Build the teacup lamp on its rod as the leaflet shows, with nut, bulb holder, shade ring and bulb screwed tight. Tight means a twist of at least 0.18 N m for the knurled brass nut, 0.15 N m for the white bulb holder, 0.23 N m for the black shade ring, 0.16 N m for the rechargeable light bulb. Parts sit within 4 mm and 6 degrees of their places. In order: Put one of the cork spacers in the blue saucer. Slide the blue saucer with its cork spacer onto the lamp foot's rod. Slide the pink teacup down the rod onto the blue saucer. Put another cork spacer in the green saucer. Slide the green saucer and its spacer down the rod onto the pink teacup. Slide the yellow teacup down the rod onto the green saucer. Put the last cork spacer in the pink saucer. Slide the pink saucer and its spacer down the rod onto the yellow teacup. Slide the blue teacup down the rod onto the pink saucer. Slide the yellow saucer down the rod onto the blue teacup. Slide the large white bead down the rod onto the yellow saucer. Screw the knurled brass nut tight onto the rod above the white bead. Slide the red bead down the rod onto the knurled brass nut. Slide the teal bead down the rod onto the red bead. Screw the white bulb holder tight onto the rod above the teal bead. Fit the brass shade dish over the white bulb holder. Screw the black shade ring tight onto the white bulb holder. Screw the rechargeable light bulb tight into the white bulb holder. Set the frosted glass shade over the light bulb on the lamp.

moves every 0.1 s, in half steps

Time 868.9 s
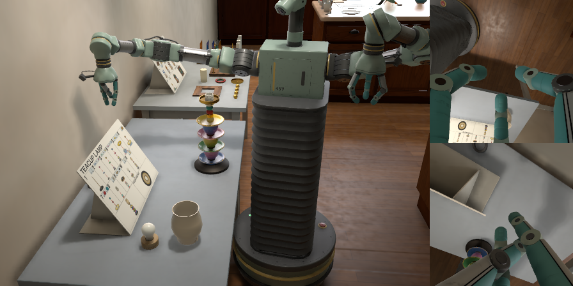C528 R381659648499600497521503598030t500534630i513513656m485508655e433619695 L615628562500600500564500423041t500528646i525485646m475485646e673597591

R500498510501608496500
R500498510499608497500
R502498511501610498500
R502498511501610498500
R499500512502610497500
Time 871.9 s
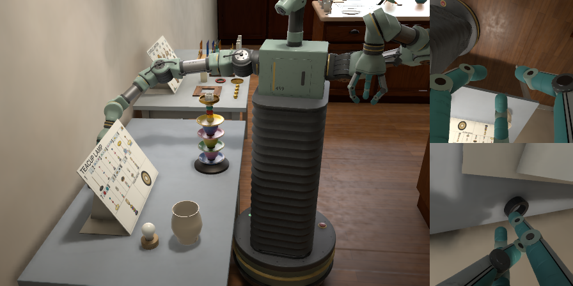C528 R368727634479581446469442425030t500534630i513513656m485508655e432644700 L615628562500600500564500423041t500528646i525485646m475485646e673597591

R496526432460502519500
R498518443468502514500
R499512456475500512500
R501508464480500508500
R501504477487500505500
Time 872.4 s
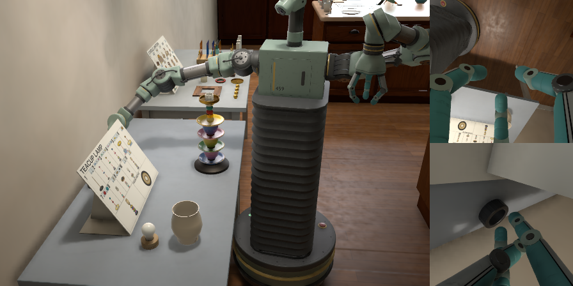C528 R366730623472567431474426438030t500534630i513513656m485508655e434654696 L615628562500600500564500423041t500528646i525485646m475485646e673597591

hold
hold
hold
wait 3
R507496500
R507494500
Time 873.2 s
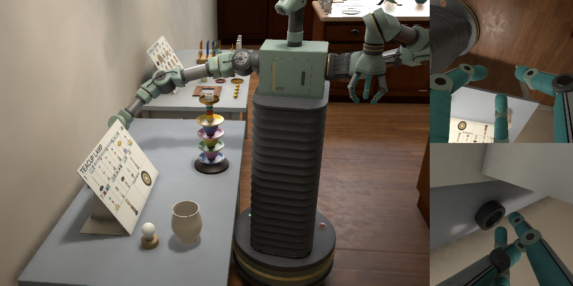C528 R366731622471564429475423441030t500534630i513513656m485508655e434655696 L615628562500600500564500423041t500528646i525485646m475485646e673597591

hold
hold
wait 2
R501498498498504499500
R502500494497508493500
R502502489495510489500
